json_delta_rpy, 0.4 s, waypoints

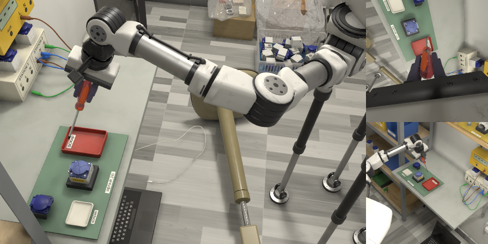R 914 -65 289, 37 -9 -93, 81 -45 37, 22. Base. Camera 883 662 1066, -18 -59 -79, -96 29 0

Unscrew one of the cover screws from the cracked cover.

{"arm": {"position": {"x": 39.0, "y": 26.4, "z": -1.0}, "rotation": {"roll": -0.2, "pitch": 13.1, "yaw": 22.0}, "grip": 0.00}}
